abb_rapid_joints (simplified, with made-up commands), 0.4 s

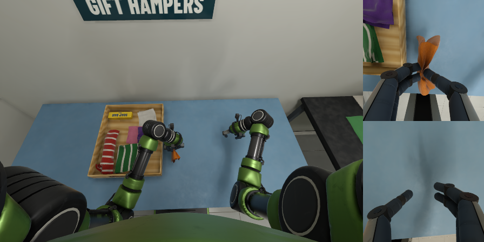R joints 22 1 100 41 -108 77, 464 -292 169, 9 -1 -100, 0 -100 1, 41, tips 0 -30 146, 12 29 147, -12 29 147. L joints -21 -10 118 37 -91 117, 374 41 212, 1 -1 -100, 0 -100 1, 1, tips 0 8 143, 12 -10 146, -12 -9 145. Torso joints 795. Base. Head 0 60. Camera 98 5 984, 50 0 -87, 0 -100 0
T_ROB_R: MoveAbsJ [21.6,1.3,99.6,40.8,-108.3,77.3], v10, fine, tool0;
T_ROB_R: g_MoveTo 41.4;
T_ROB_R: Set_thumb [0.0,-29.9,145.5];
T_ROB_R: Set_index [11.5,28.6,146.8];
T_ROB_R: Set_middle [-11.5,28.7,147.1];
T_ROB_L: MoveAbsJ [-20.8,-9.6,118.3,36.9,-91.1,117.5], v10, fine, tool0;
T_ROB_L: g_MoveTo 0.7;
T_ROB_L: Set_thumb [0.0,8.1,142.9];
T_ROB_L: Set_index [11.5,-10.2,145.5];
T_ROB_L: Set_middle [-11.5,-9.3,145.4];
Set_torso [795.5];
Set_base [0.0,0.0,0.0];
Set_head [0.0,60.3];

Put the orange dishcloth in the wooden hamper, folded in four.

T_ROB_R: MoveAbsJ [21.9,1.6,99.2,40.9,-108.4,77.0], v150, fine, tool0;
T_ROB_R: g_MoveTo 41.7;
T_ROB_R: Set_thumb [0.0,-29.3,145.5];
T_ROB_R: Set_index [11.5,28.8,146.8];
T_ROB_R: Set_middle [-11.5,28.9,147.0];
T_ROB_L: MoveAbsJ [-21.2,-9.4,118.1,36.6,-91.0,117.8], v150, fine, tool0;
T_ROB_L: g_MoveTo 0.0;
T_ROB_L: Set_thumb [0.0,0.8,139.7];
T_ROB_L: Set_index [11.5,-2.6,142.6];
T_ROB_L: Set_middle [-11.5,-2.9,142.9];
Set_base [-7.8,46.0,-0.1];
Set_head [-0.1,60.2];
